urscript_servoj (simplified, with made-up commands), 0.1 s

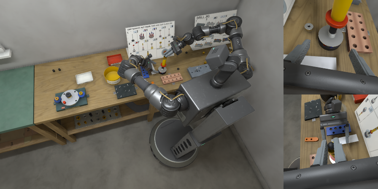R joints 102 34 -114 108 -20 8 -92, 545 -36 223, 13 75 -64, 99 -17 0, 15. L joints 85 19 -125 71 -9 44 -120, 564 29 67, -24 -78 -58, -96 29 1, 92. Torso joints 744. Base. Camera -180 593 1244, 41 -24 -88, -44 -90 4
right: servoj([1.7747, 0.5887, -1.9913, 1.8838, -0.3555, 0.1394, -1.6023])
right: rq_move(220)
left: servoj([1.4755, 0.3345, -2.1773, 1.2368, -0.1537, 0.7735, -2.1006])
left: rq_move(42)
set_torso([0.744])
set_base([0.000, 0.000, 0.0000])

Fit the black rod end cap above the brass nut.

right: servoj([1.7843, 0.5986, -1.9907, 1.8912, -0.3617, 0.1468, -1.5990])
right: rq_move(175)
left: servoj([1.5176, 0.4239, -2.1238, 1.4556, -0.1759, 0.5324, -1.9923])
left: rq_move(54)
set_base([0.000, 0.000, 0.0001])
